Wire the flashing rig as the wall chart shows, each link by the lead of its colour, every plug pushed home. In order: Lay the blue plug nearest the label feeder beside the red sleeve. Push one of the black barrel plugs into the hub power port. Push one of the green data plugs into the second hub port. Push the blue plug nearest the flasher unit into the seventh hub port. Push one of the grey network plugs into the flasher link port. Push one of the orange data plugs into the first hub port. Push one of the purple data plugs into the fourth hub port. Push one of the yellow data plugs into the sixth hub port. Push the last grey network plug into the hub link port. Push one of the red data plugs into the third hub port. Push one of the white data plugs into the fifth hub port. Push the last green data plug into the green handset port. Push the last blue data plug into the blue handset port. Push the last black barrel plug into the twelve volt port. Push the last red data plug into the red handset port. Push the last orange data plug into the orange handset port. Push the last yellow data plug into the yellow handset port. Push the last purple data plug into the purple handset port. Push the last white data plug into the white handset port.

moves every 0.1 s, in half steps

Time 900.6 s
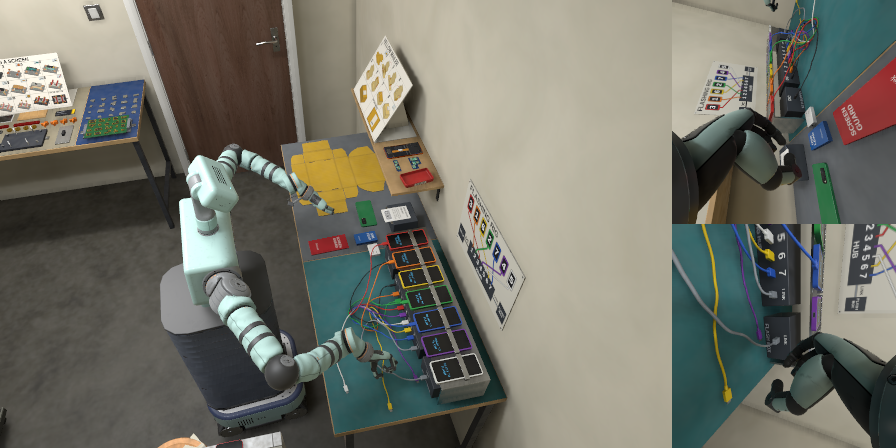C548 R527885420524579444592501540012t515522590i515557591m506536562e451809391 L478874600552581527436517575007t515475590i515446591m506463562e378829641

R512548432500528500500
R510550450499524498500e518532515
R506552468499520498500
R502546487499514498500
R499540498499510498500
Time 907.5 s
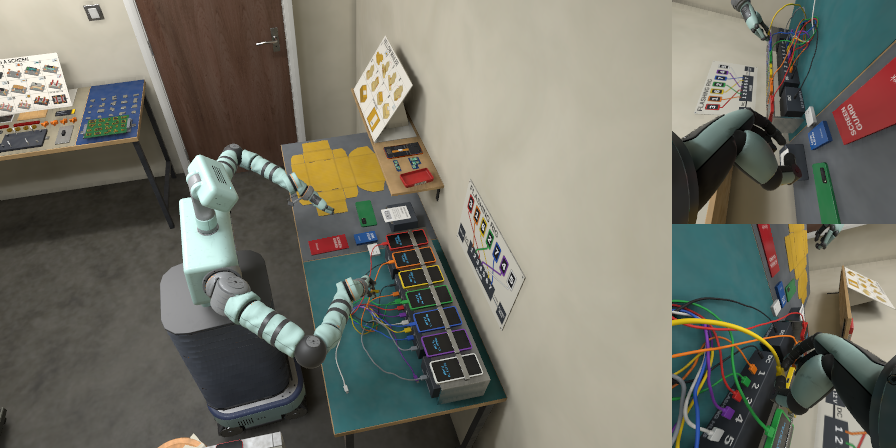C548 R523872499561579500499501600002t513528590i516549592m506538552e470815411 L479874601552581527436517574007t515475590i515446591m506463562e378829641

R552506550500476506500
R551510541499480504500
R547512532499486504500
R542514523501492504500
R531512515501494502500
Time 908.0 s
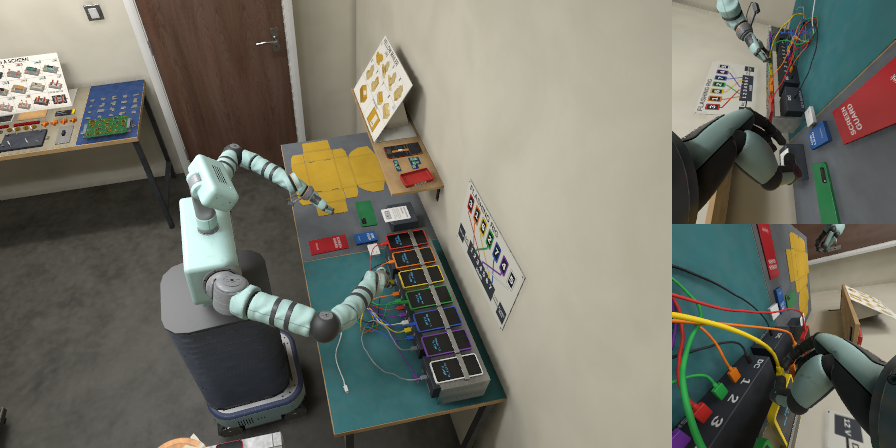C548 R537876510555583510483500598002t513528590i516549592m506538552e478813428 L479874601552581527436517574007t515475590i515446591m506463562e378829641

R520508508
R511506502
R504502501t503514492i502486491
Rt504513493i502487492
R497498499t503508496i501491495
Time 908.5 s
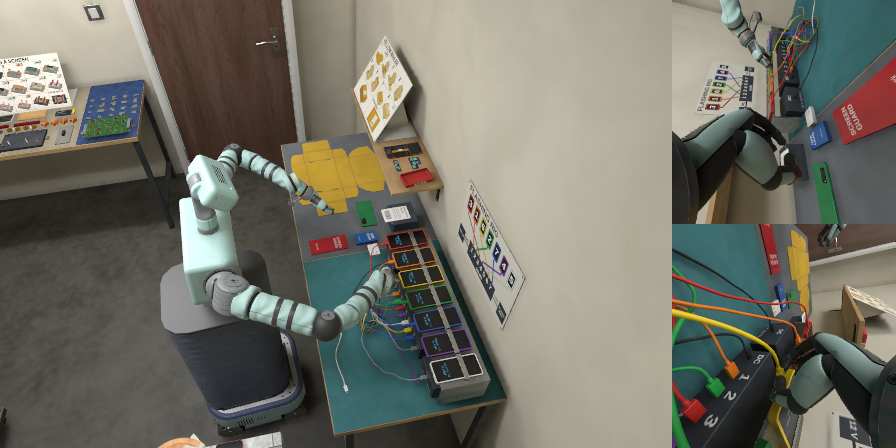C548 R540878512555583511481500598002t514528590i516549592m506538552e479817431 L478874601552581527436517575007t515475590i515446591m506463562e378829641

Rt503507497i501493496
hold
hold
hold
hold
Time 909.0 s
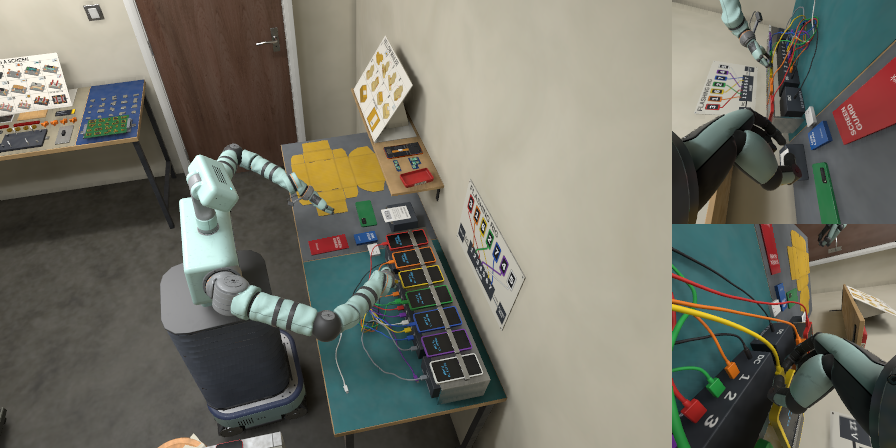C548 R540878512555583511481500598003t515528590i515548592m506538552e479817431 L478874601552581527436517575007t515475590i515446591m506463562e378829641

R497496497
hold
hold
hold
R503498501499496498500
R507500502498494494500
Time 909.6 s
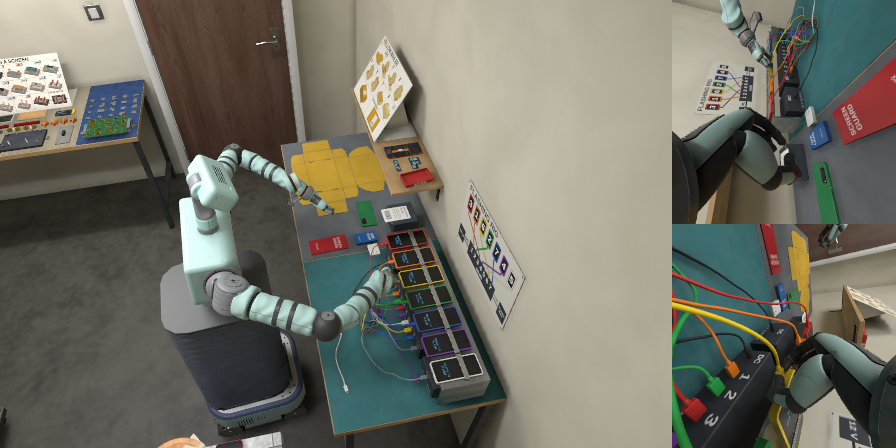C548 R541878512555582511480500598003t516528590i515548592m506538552e479818431 L478874601552581527436517575007t515475590i515446591m506463562e378829641

R507498502t500508496i501492496
R506496500i501493496
R506496498499500498500i502492496
R506496500t500510495i502491495
R506498500498498501500t500512494i502489494
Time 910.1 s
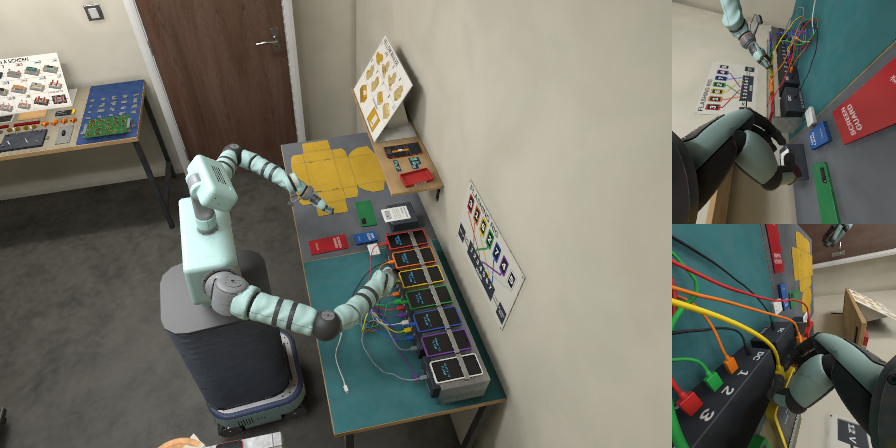C548 R542878512557581511478502598003t516528590i516548591m506538552e479819432 L478874601553581527436517575007t515475590i515446591m506463562e378829641

R506498500t501514493i502488493
Rt501515492i502486491
Rt501517491i503485490
hold
hold
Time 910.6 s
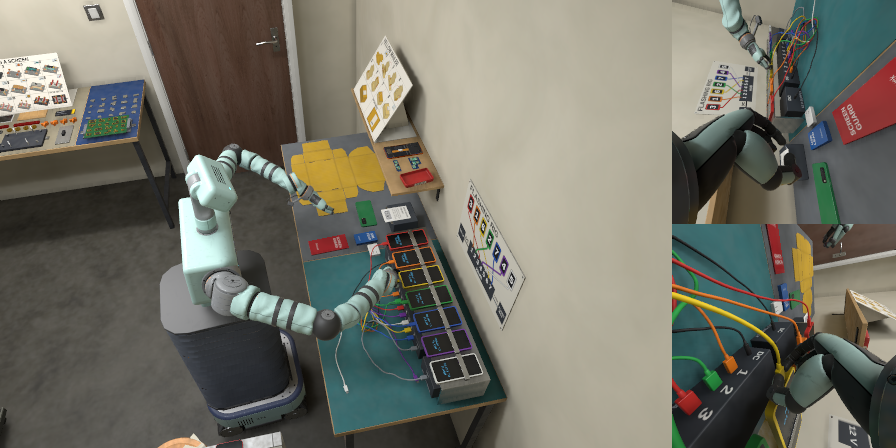C548 R542878512557582511477503597003t517528590i515548591m506538552e479819433 L478874601553581527436517575007t515475590i515446591m506463562e378829641

R506500500
R508500499
R508500499500498500500
R510500499
hold
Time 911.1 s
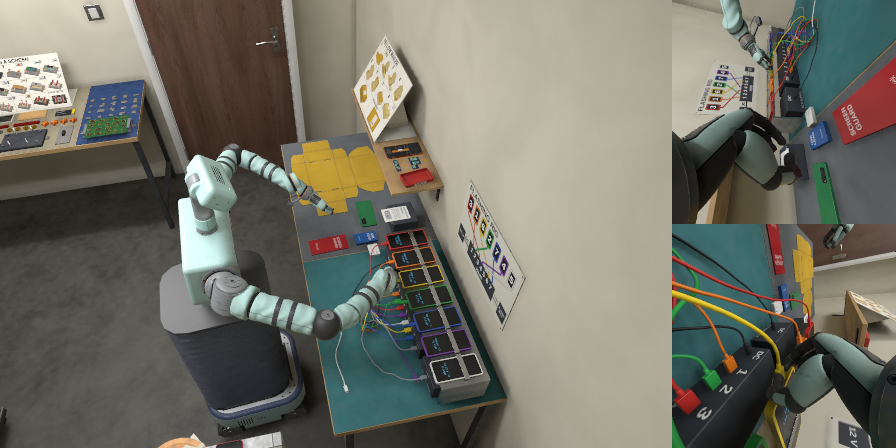C548 R543878512557582512476503597003t517528590i515548591m506538552e479820434 L478874601553581527436517575007t515475590i515446591m506463562e378829641

R512500498
hold
R512500498
R510500499t498516490
R510500499
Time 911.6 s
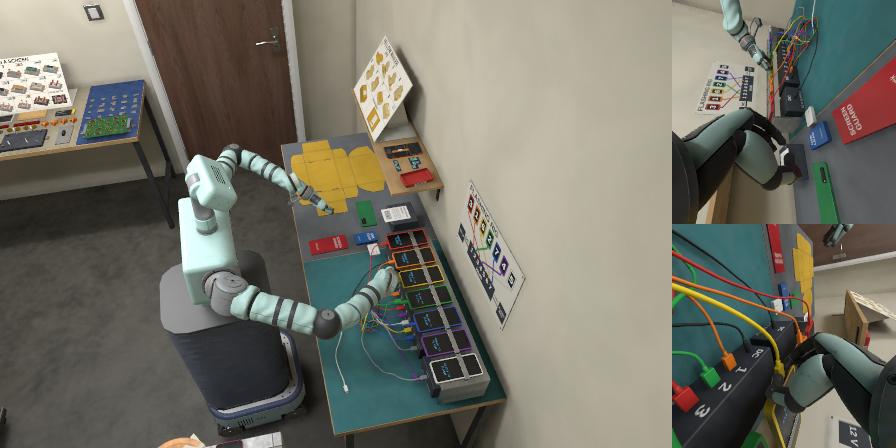C548 R544879513557582512476503597003t518528590i515548591m506538552e480821435 L478874601553581527436517575007t515475590i515446591m506463562e378829641

R510500499
hold
R510498499
hold
hold
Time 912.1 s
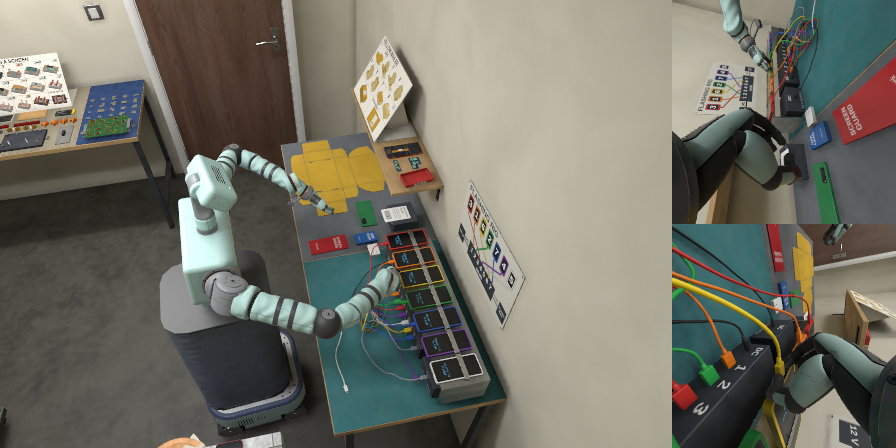C548 R545879513557582512476503597003t517528590i515548591m506538552e480821435 L478874601553581527436517575007t515475590i515446591m506463562e378829641

hold
R508500497
hold
R508502499
hold
R510502499t497516491
hold
